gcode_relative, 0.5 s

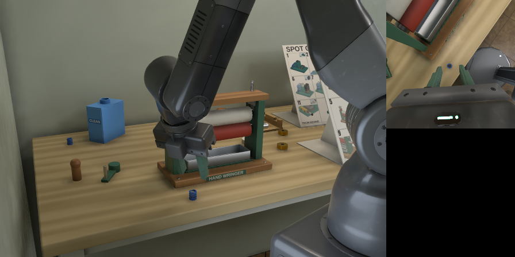R 406 91 896, 18 -36 -91, -91 -40 -2, 42. Base. Camera -160 549 1230, 74 -60 -32, -63 -78 0

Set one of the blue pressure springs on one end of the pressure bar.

G91 G1 X0.6 Y0.6 Z-19.5 A-0.4 B0.9 C5.6 S42.3
